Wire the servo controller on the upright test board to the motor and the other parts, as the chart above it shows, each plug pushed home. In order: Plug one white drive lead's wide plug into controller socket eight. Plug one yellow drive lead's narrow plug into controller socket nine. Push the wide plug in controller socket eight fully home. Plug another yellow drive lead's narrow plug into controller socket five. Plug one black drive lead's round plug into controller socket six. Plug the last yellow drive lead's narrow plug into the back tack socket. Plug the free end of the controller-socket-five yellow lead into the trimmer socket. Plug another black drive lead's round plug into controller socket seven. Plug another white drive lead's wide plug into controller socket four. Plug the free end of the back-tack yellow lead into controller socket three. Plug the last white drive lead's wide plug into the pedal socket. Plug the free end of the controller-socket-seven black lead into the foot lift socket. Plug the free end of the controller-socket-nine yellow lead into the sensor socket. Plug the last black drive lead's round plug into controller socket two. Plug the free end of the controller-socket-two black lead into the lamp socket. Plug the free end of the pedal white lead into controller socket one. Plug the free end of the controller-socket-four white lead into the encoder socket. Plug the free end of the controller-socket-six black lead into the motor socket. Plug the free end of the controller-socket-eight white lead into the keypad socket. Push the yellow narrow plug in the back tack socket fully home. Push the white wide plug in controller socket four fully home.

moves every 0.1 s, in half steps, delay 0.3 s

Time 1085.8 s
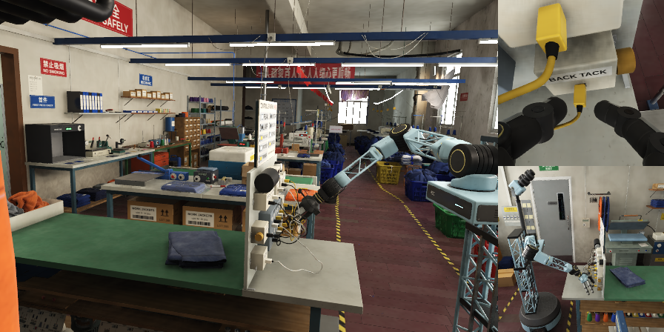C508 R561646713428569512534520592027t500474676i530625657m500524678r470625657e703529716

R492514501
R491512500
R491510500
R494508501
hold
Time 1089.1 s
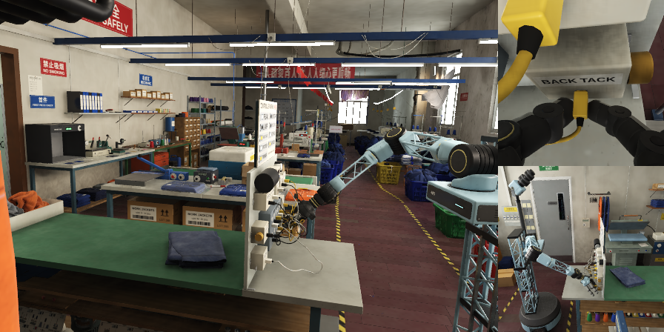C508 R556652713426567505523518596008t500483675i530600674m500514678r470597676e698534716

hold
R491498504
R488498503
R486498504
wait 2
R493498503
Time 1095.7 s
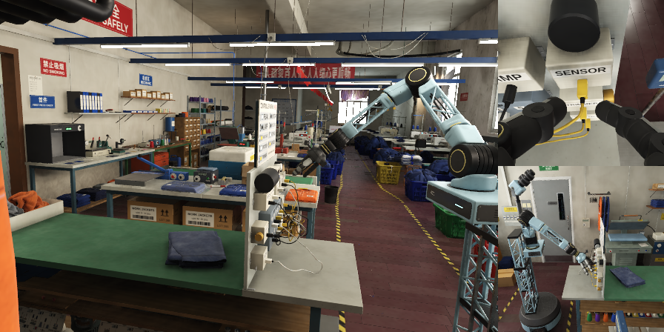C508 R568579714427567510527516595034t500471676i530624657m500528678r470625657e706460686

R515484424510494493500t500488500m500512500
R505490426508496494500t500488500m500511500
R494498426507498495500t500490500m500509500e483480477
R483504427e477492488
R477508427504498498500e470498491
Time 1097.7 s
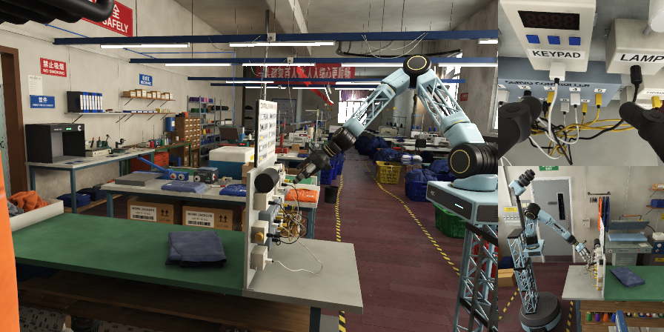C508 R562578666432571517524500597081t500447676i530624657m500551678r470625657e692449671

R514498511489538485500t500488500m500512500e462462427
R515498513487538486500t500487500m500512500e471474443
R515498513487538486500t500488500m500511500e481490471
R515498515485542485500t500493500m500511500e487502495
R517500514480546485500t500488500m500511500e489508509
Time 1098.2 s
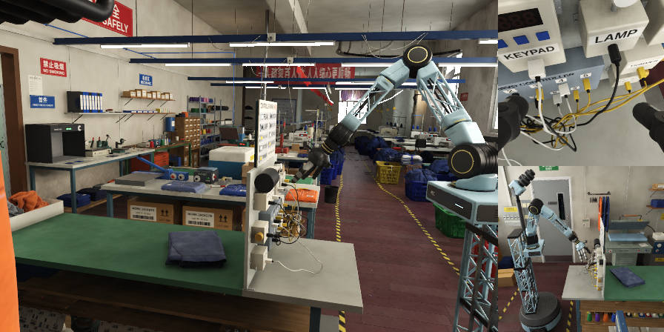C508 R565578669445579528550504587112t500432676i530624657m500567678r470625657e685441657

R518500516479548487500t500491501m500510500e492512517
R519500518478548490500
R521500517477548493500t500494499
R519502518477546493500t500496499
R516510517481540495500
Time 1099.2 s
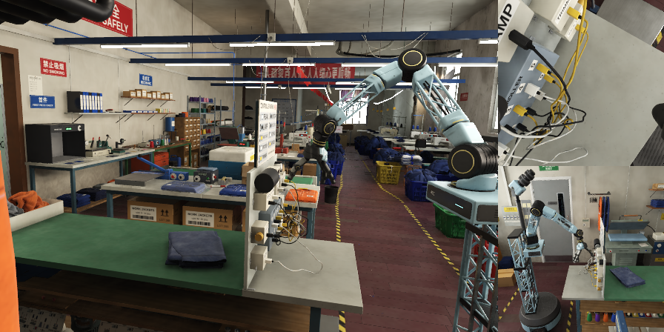C508 R575582678481595523597514522151t500412676i530624657m500586678r470625657e680447662

R498550501
R499546503
R497542499
R499542498
R497540499
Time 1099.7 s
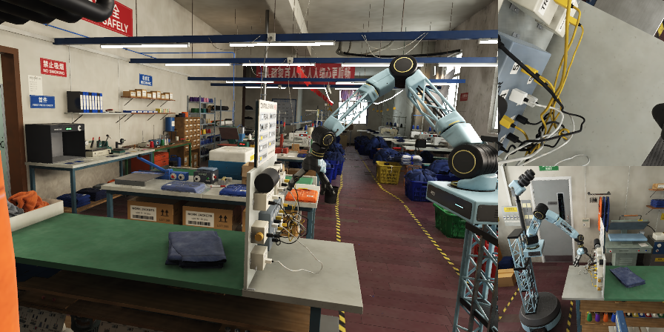C508 R574597678482596523597514520151t500412676i530624657m500586678r470625657e673453666

R497536499
R497534499
R499530498
R499522498
R499514498
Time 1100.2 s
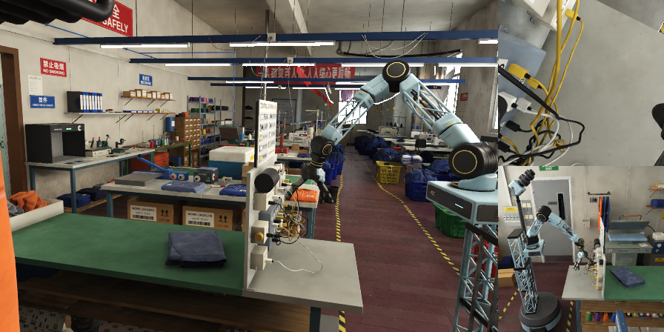C508 R574607678482596523597514520151t500412676i530624657m500586678r470625657e667458667

R500506500
hold
hold
hold
R499504498
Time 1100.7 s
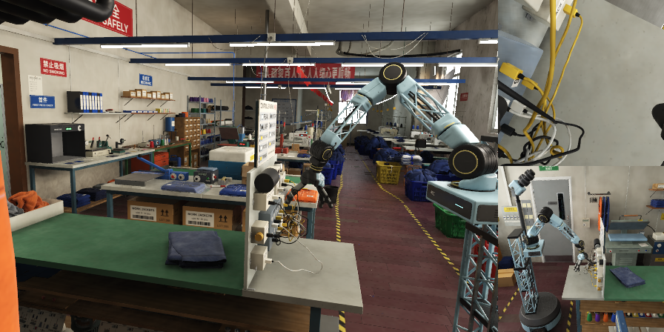C508 R574611678482596523597514520151t500412676i530624657m500586678r470625657e665460668

R499510498
R498518496
R498522495
R497526493
R497528493498500501500
R498526495
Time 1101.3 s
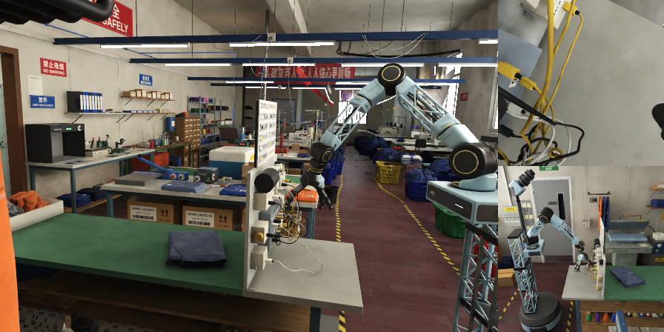C508 R573614677482596523597514520151t500412676i530624657m500586678r470625657e663461668

R498522496
R498520496
R498518496
R499518498
R499516498
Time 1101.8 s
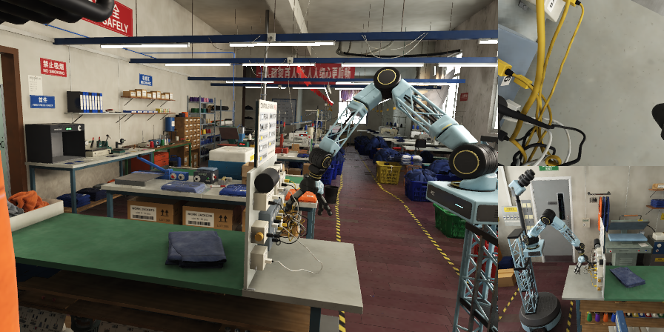C508 R573621676481596522597514520151t500412676i530624657m500586678r470625657e659465669

R499516498
R497514499
R499512498
R499508498
hold
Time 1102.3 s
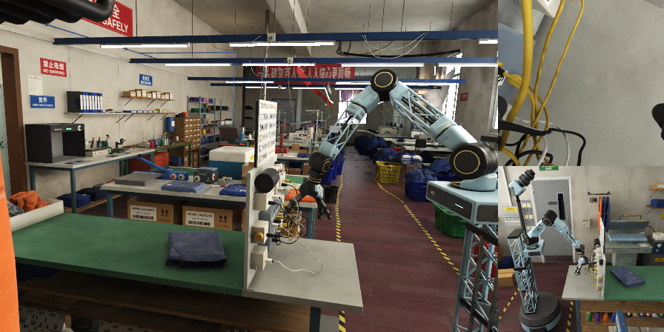C508 R572625675481596522597514520151t500412676i530624657m500586678r470625657e656468669

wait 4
R497500499
R492500497
R491500495
R492500497502502499500
R493498499
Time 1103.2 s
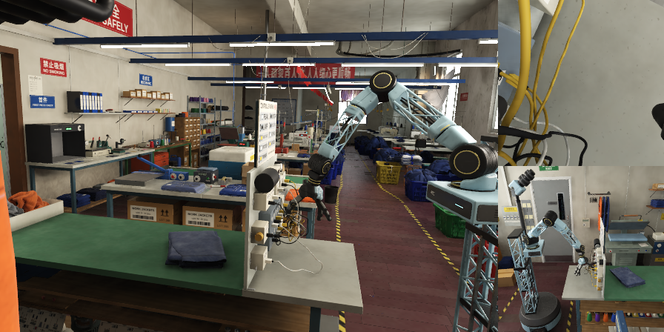C508 R572626675481596522597514520151t500412676i530624657m500586678r470625657e655469669

R493500499
hold
R493500499
Rt500496498
R493500499t500495498
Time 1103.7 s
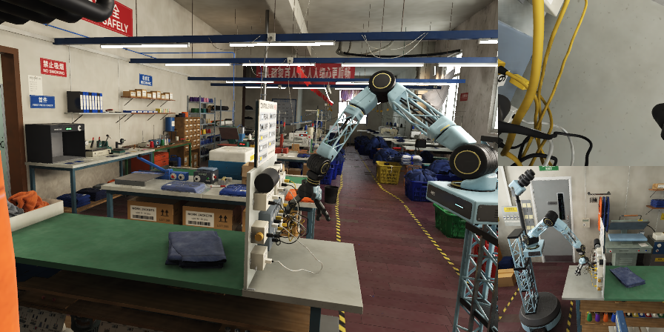C508 R570626674482596523597514519148t500415677i530624657m500586678r470625657e654469669

R491500500t500493497
Rt500492497
R490500498t500491497
R490500498499500498500t500489496
R488500499t500488496
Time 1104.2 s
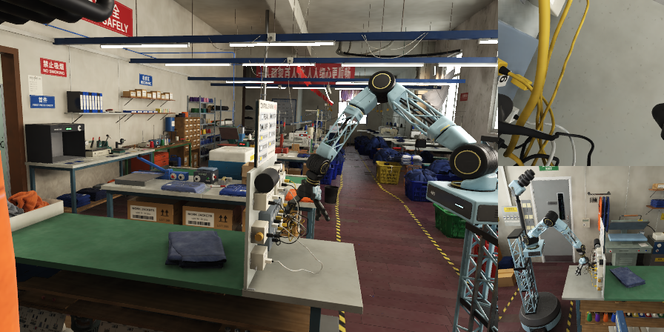C508 R570626674482596523597514520145t500417677i530624657m500586678r470625657e654469669

R488500499t500487495
R488500497500500500500t500486495
R489498496t500485494
R500500500t500484494
R499500498t500483493
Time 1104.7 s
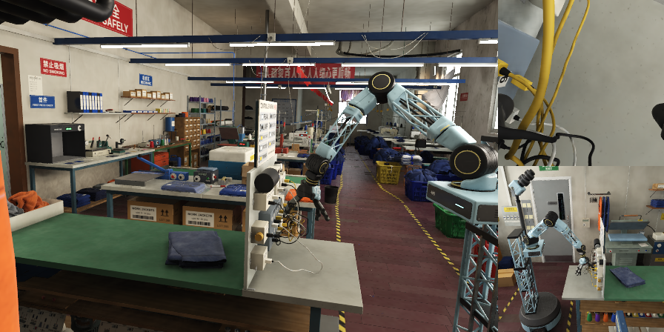C508 R569626675482596523597513520145t500418678i530624657m500586678r470625657e654470669

Rt500484494
Rt500485494
hold
hold
R489496494
R486496493
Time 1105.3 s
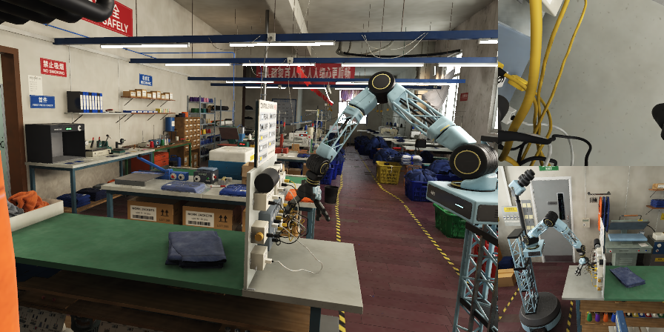C508 R571627675483596523597513519150t500413676i530624657m500586678r470625657e654470669

R484496494t500486493
R484496494
Rt500484493
hold
Rt500482492
Rt500482492
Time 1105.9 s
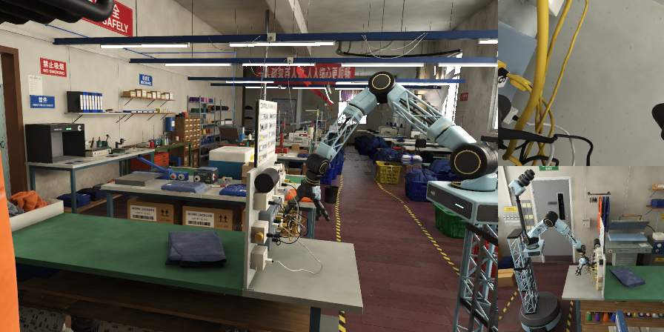C508 R570626675483596523597513519147t500415676i530624657m500586678r470625657e654470669

hold
R494498496
R499498498
R504498500
R506496499t500485494
R504496498t500488495
Rt500491497
Rt500494498
Rt500495498
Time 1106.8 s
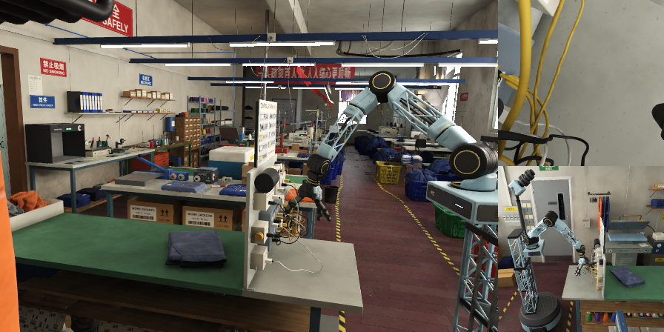C508 R572626675483596523597513519152t500407673i530624657m500586678r470625657e655469669

Rt500496498
R497494499t500497499
R497490499t500498499
R498482501t500499499
R501474502t500499499
R502468504499498503500t500500499
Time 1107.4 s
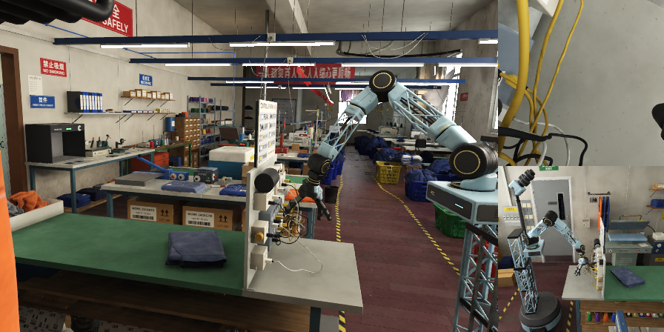C508 R572625675482596523597513520152t500407674i530624657m500586678r470625657e655468669

R503466503t500502501
R503466503t500504502
R504464505t500504502
R502460505
R505456507t500502501
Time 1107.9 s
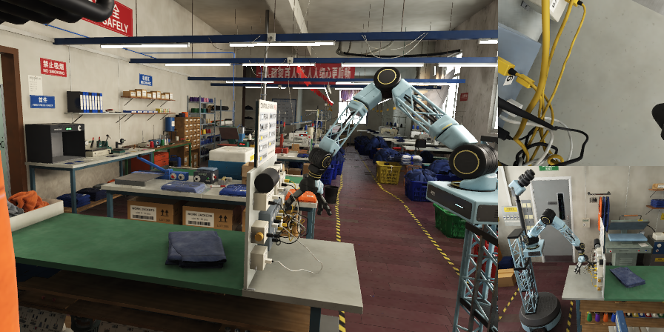C508 R572617676481596522597514520152t500409674i530624657m500586678r470625657e660463668

R504452505
R503450503
R503446501
R503442501
R503440501
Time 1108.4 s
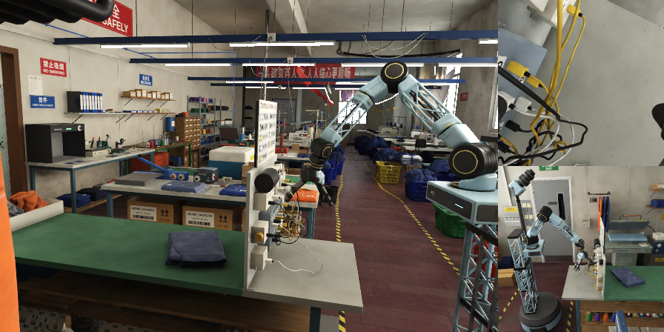C508 R573605677481596522597514520151t500412676i530624657m500586678r470625657e668457667

R503438501
R501436497
R504434498
R500436496502496499500
R497444493504490500500t500502500m500499500
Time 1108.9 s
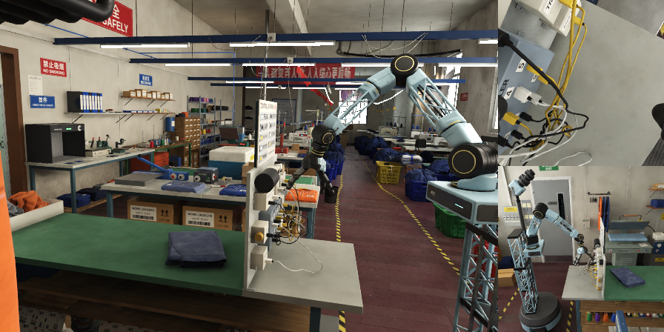C508 R574589677481596522597515520151t500412676i530624657m500586678r470625657e677449663

R490464487511478500500t500505500m500495500
R487482480515468500500t500508500m500492500
R482494473519460503500t500510500m500490500
R479500472522456506500t500509500m500490500
R479502472523456507500t500507500m500490500
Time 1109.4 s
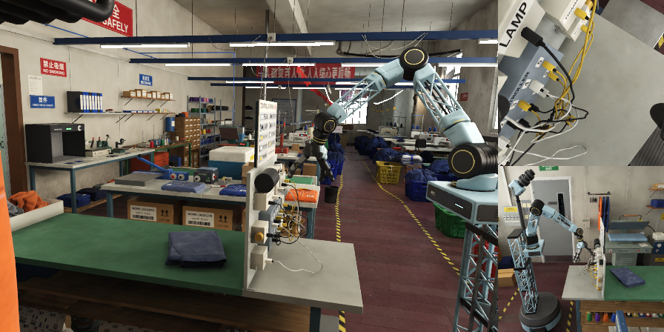C508 R573577674477594526593512536141t500417676i530624657m500580678r470625657e681443658

R479502472522456510500t500506500m500490500
R479502472521454513500t500506500m500490500e502488480
R482502473521454513500t500507500m500496500
R483504477516456512500t500508499m500496499e507498501
R484504479515460513500t500503500m500499500e517512534
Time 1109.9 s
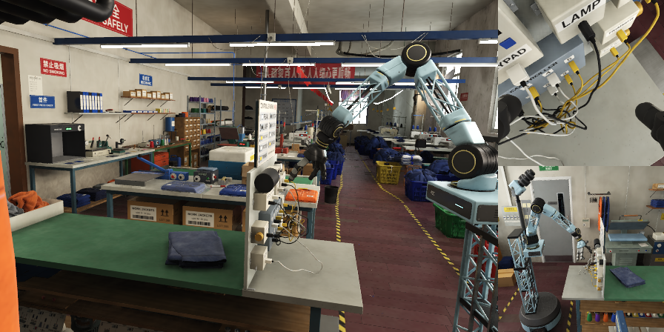C508 R567577668461587531572508569116t500427677i530624657m500566678r470625657e680440652

R486504482513462514500t500502500i500499501m500489500r500498502e526528560
R486504482509462516500t500498500i500500499m500499500r500501500e530536574
R486502482507466516500t500502500e529538572
R487500486506474513500t500504500i500502498e525532557
R492502492504482509500i500503497e517524538
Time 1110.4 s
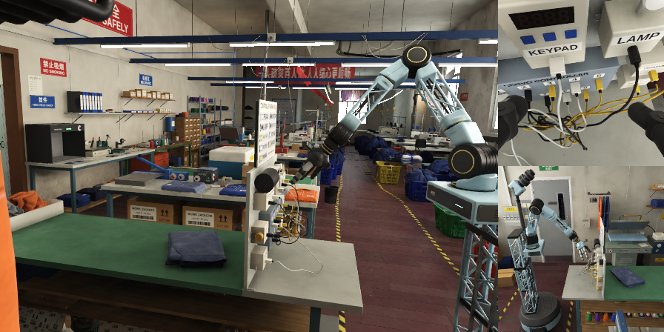C508 R562578661439576522536502593100t500433676i530623658m500557678r470624657e685443660

Ri500503497e510514522
R499500498i500505496
hold
Ri500505496
hold
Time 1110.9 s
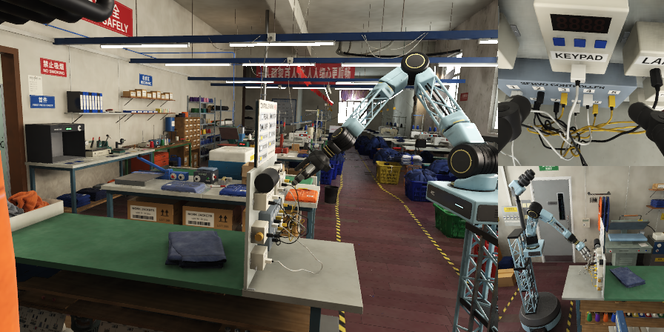C508 R559578659431571516522500597101t500436676i530620661m500560678r470624657e687448667

hold
R501500502
hold
hold
hold
R497500488t500498499m500503500
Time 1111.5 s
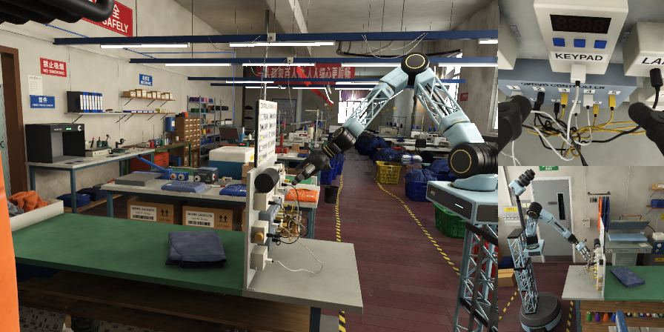C508 R560578659431571516523500597100t500436676i530625657m500560678r470624657e688448668

R494498472t500494499m500507500
R490496448t500491500m500510500
R486496428t500489500m500511500
R483496416t500489500m500511500
R480496410t500490500m500511500e458498473
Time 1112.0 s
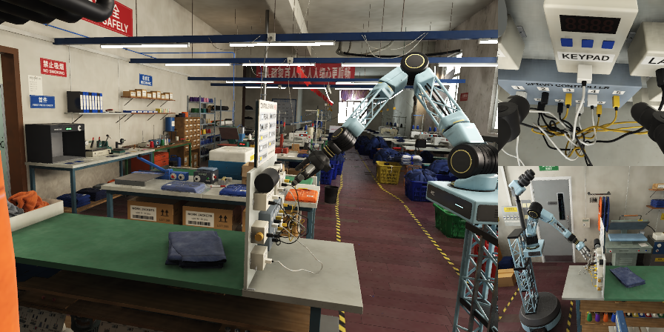C508 R558578653431571516522501597111t500432676i530625657m500566678r470624657e685448666

R480496409t500490500m500507500e455500472
R481496408e453500468
R481496408t500497500e453498464
R482496410e453500464
R482496414t500501500e454502465
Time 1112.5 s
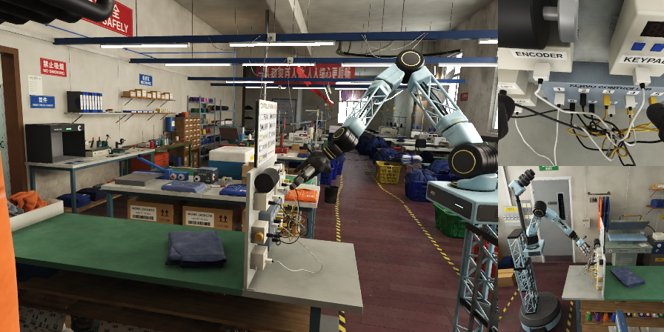C508 R554576630431571516523500597140t500417676i530625657m500580678r470624657e674447658

R483496422e458504468
R488496442500500500500e470504476
R493498464e480504485
R497498484e490502493
R499498494500500500500e497500497
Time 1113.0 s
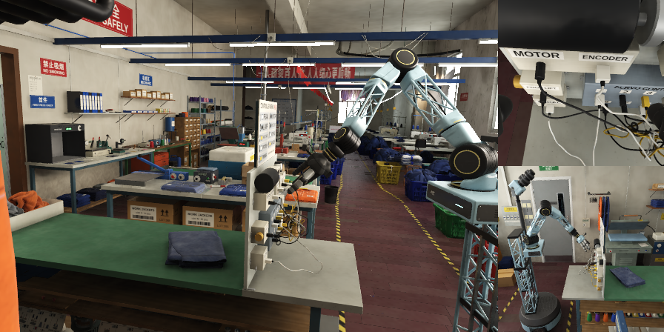C508 R549576608431571516523500597140t500417676i530625657m500581678r470624657e663447650

hold
R500500500
R503500501t500498500m500502500
R514494503499500498500t500494500m500505500
R533488505t500492500m500508500
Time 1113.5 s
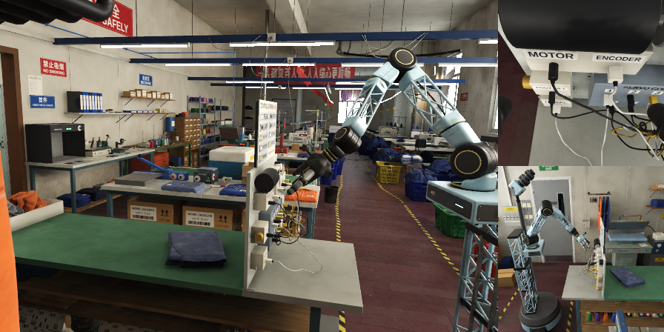C508 R549575606431571516523500597140t500417676i530625657m500581678r470624657e662447649

R560478508499500494500t500496501m500507500
R582472512499500492500t500495500
R589470513498500490500t500497500e592438455
R586472512498500490500
R577476512499500492500
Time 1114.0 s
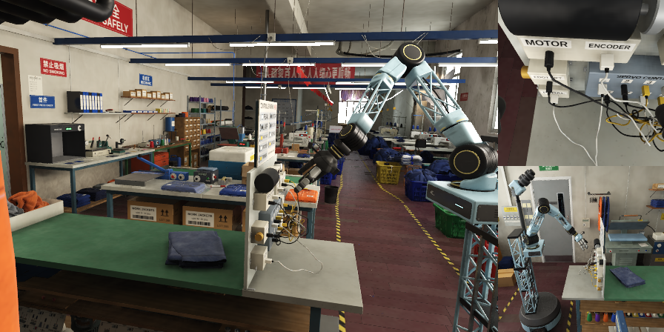C508 R558572608433573516523500597152t500410676i530625657m500590678r470624657e669442646

R568478510499500492500
R560480508499500492500
R554482509497500493500
R541486508
R526492504
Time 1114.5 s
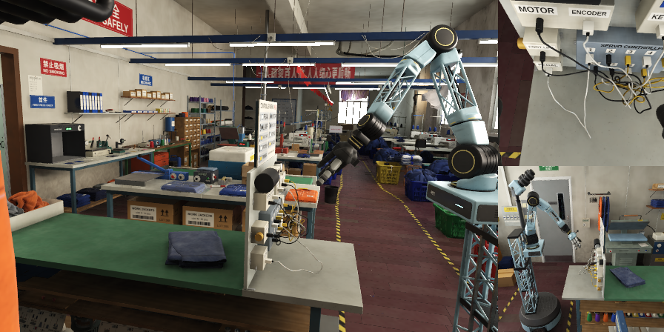C508 R580565611439578515523500597152t500407676i530625657m500590678r470624657e696425626

R517496504501500497500e519492468
R515496504e518494470
R517494504498500496500e518492466
R516494502e517492464
R516494502e515494460
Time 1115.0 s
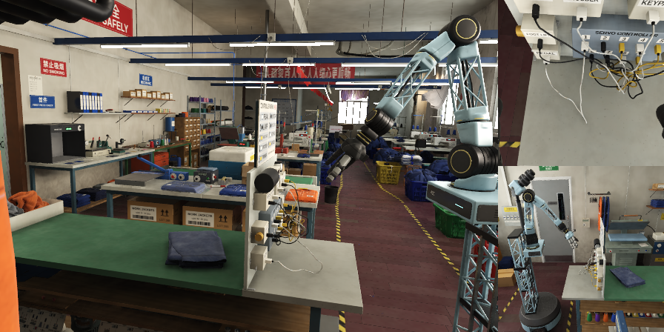C508 R588563612441579514523500597152t500407676i530625657m500590678r470624657e703420614

R517496504501500497500e516494456
R519498503
R519500503498500496500
R517496504
R512492503
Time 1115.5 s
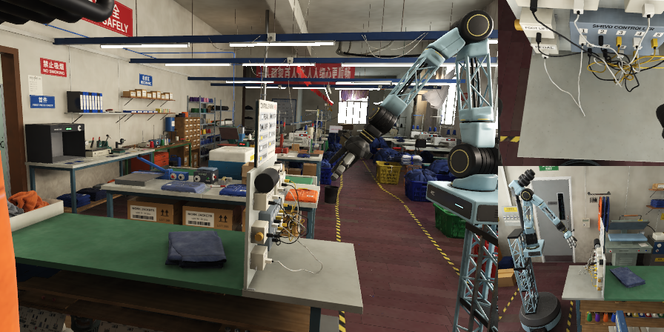C508 R593561613442581514523500597152t500407676i530625657m500590678r470624657e709418600

R509494500e507500477
R506498504e510504483
R505496502e512506482
R508490499e513498485
R509492500e513498490
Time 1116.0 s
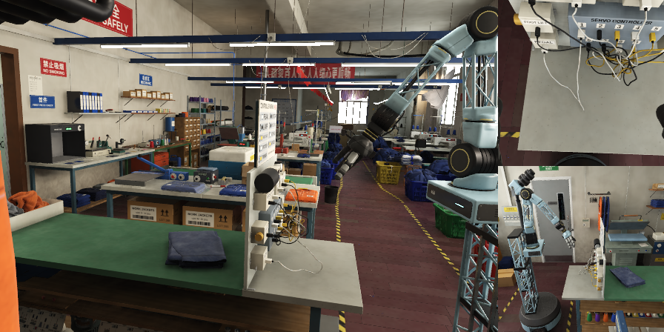C508 R596561614444582513523500597152t500407676i530625657m500590678r470624657e711418592

R508494503e513500494
R507496501
R507496501
R507496501
R507498501499500498500
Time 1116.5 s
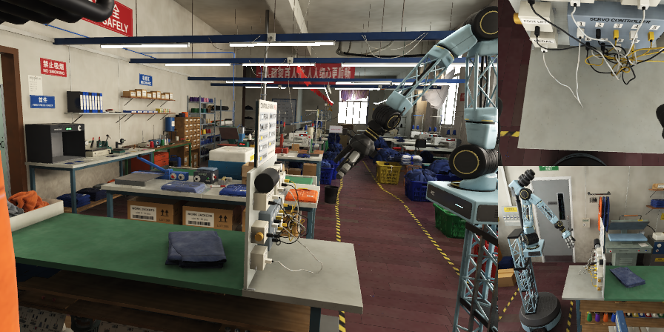C508 R598559614443581513523500597152t500407676i530625657m500590678r470624657e714418590

hold
hold
hold
hold
hold
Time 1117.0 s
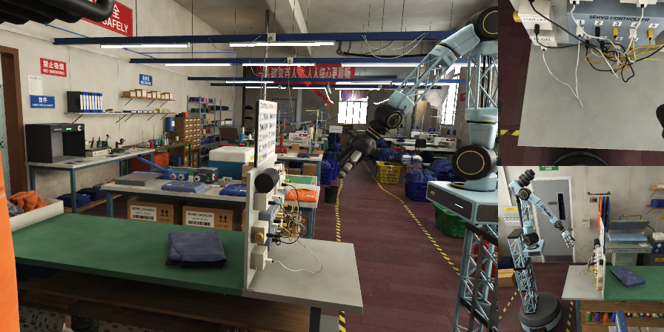C508 R599559614444582514523500597152t500407676i530625657m500590678r470624657e715418590

hold
hold
hold
hold
hold
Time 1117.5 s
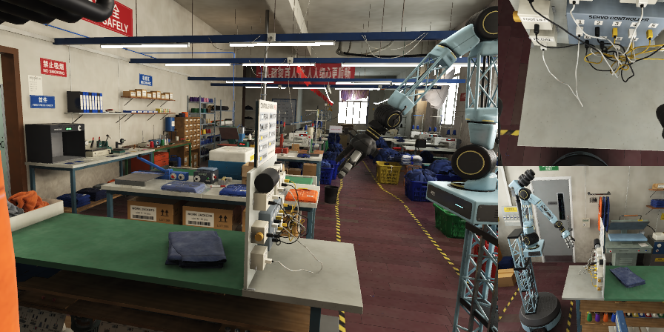C508 R599559614444582514523500597152t500407676i530625657m500590678r470624657e715418590

hold
hold
hold
hold
hold
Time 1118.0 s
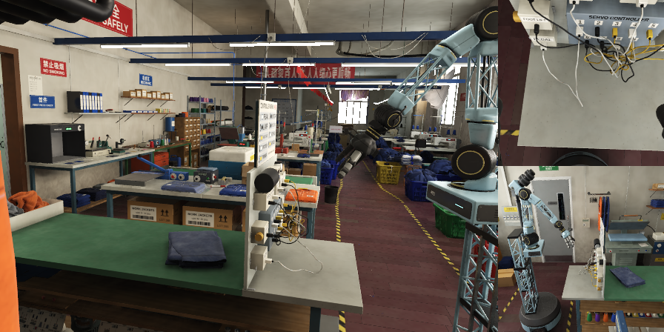C508 R599559614444582514523500597152t500407676i530625657m500590678r470624657e715418590

done
